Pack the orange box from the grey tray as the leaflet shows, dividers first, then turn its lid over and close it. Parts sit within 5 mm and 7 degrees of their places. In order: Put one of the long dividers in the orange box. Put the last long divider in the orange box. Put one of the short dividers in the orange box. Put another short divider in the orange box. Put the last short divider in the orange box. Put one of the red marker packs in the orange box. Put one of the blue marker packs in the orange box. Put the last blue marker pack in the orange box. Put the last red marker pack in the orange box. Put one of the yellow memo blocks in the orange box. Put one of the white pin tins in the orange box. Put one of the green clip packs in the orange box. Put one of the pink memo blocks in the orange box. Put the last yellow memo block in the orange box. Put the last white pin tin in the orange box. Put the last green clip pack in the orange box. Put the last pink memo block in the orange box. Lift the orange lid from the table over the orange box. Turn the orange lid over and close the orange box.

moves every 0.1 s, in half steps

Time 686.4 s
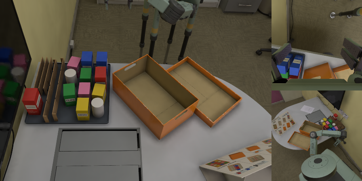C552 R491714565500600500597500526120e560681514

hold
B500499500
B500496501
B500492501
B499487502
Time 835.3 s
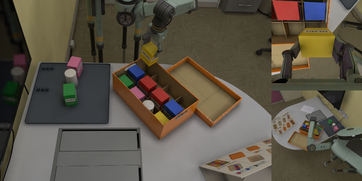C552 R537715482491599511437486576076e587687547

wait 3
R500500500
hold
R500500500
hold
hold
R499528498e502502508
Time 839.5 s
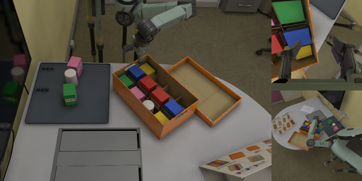C552 R512727479483595526452469582080e581685530

R392512485487518497500
R393512485487518497500e456494422
R392512485487520497500e448512407
R395510484487518497500e444522407
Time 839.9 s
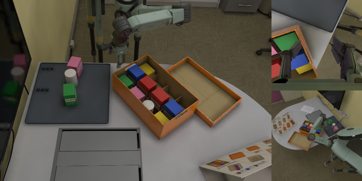C552 R490729476489597520463477590080e571684513

R395510484487518497500
R393510485487518497500e423504420
R392510485487520497500e416512419
R393512485487520497500e412508428
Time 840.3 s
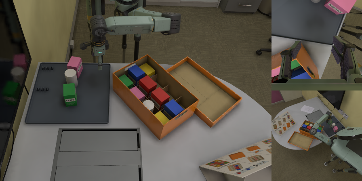C552 R468731473494599513475486596080e555686495

R393512485487518496500e405492441
R396510485487518496500
R398508485487518497500
R402510485487518497500e403518455
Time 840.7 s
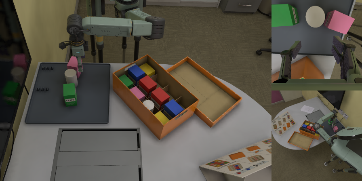C552 R446733470498600505488495599080e535684484

R422508488490514498500e421526464
R446506491493510499500e444516479
R475502495
R492500497
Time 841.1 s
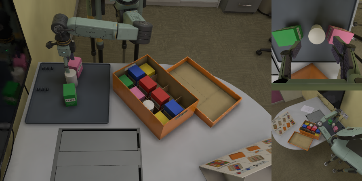C552 R433734468500600500496500600080e522687479

hold
hold
R500500500500500500485
hold
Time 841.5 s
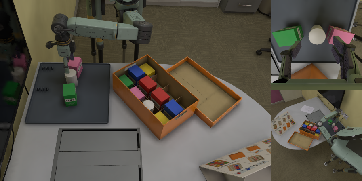C552 R433735468500600500496500600079e522687479

hold
hold
hold
hold
R500504500
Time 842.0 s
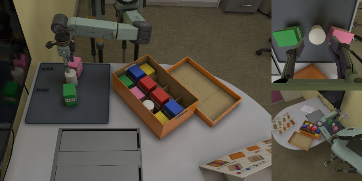C552 R433735468500600500496500600065e522687479

R500526500
R499550498
R499564498
R500564500
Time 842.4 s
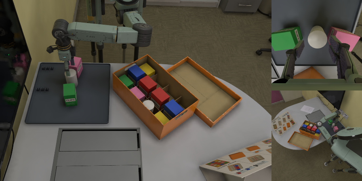C552 R433741468500600500496500600065e523691478

R499554503
R500542500
R500524500
hold
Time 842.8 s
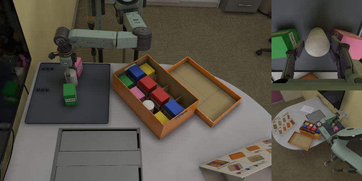C552 R433752468500600500496500600065e523695477

hold
hold
R500500500500500500489
hold
hold
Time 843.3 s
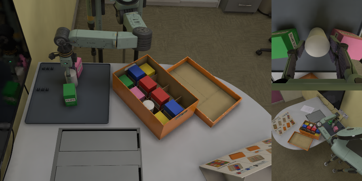C552 R433752468500600500496500600058e523695477

hold
hold
hold
R499470498
R499440498
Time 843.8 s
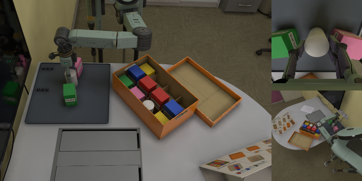C552 R433751468500600500496500600058e523694477

R500416500
R501412502
R503406501
R509408500
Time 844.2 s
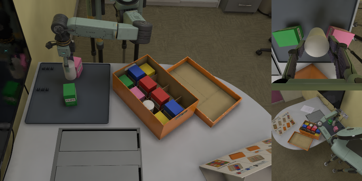C552 R433732468500600500496500600058e522686480

R529412499500496500500
R551422499500492500500
R578442499500486500500
R597464498502484499500
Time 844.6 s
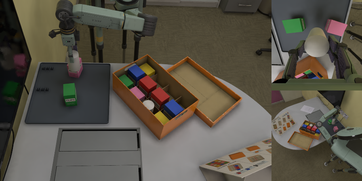C552 R443716468499600500491500600058e529679485

R611484497502482499500
R613496497502482499500
R614502498499482498500
R615502497501482497500
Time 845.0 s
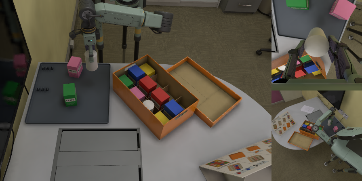C552 R466714467499600500478500598058e549680494

R615500497501482497500
R613500497502482499500e578526552
R611500497500482500500e573528555
R615500497500482500500e568508573
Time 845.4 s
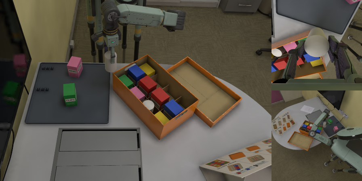C552 R490714466499600500465500594058e566685505

R614498498501482497500e560492584
R615498497501482497500e554498580
R613500497500482500500e547510570
R614500496500482500500e539494581
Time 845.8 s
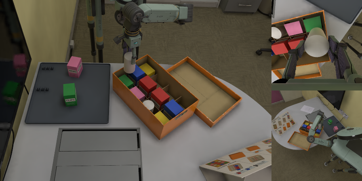C552 R514714466500600500454500589058e577686521

R613500497500482500500e531490579
R614498498499482498500
R613500497499482498500
R606500498501482497500e514488558
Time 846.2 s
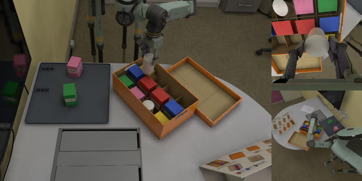C552 R537714465499600500442500582058e584687536

R582498499502486499500e504478547
R560496499499490498500
R530500498
hold
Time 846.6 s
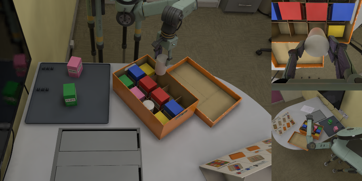C552 R551714465500600500437500577058e585684543

hold
hold
hold
R500528500
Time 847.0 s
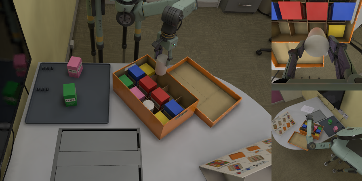C552 R551714465500600500437500577058e585684543

R500558500
R500584500
R500590500
R500592500
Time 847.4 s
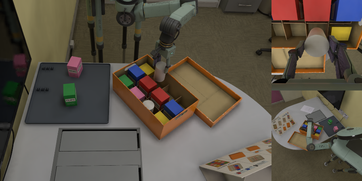C552 R551727465501600500437500577058e588691544

R500590500
R498586501
R498578501
R500556500
